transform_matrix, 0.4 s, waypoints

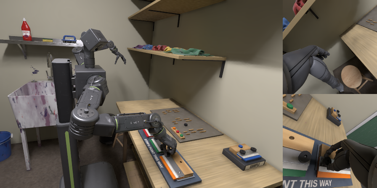R 356 -514 56, 0 0 -100, 87 -50 0, 3, tips 1 28 105, 24 49 105, 6 37 59, -9 35 52, -18 34 47. L 378 448 373, 0 0 -100, -100 0 0, 81, tips 13 10 103, 18 -89 104, 3 -90 105, -11 -90 102, -24 -88 86. Base. Camera -37 -1017 559, 39 87 -31, 92 -39 6
right matrix: 0.499 0.867 0.002 0.356 0.867 -0.499 -0.003 -0.514 -0.002 0.004 -1.000 0.056; gripper: 0.003; thumb: 0.001 0.028 0.105; index: 0.024 0.049 0.105; middle: 0.006 0.037 0.059; ring: -0.009 0.035 0.052; little: -0.018 0.034 0.047
left matrix: 0.000 -1.000 -0.001 0.378 -1.000 0.000 -0.001 0.448 0.001 0.001 -1.000 0.373; gripper: 0.081; thumb: 0.013 0.010 0.103; index: 0.018 -0.089 0.104; middle: 0.003 -0.090 0.105; ring: -0.011 -0.090 0.102; little: -0.024 -0.088 0.086
base: 0.000 0.000 0.000

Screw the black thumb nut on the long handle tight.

right matrix: 0.497 0.868 -0.003 0.356 0.868 -0.497 -0.003 -0.513 -0.004 -0.001 -1.000 0.056; gripper: 0.000; thumb: 0.015 0.038 0.101; index: 0.017 0.040 0.100; middle: 0.006 0.037 0.058; little: -0.018 0.034 0.046
left matrix: 0.000 -1.000 0.000 0.378 -1.000 0.000 -0.001 0.449 0.001 0.000 -1.000 0.372
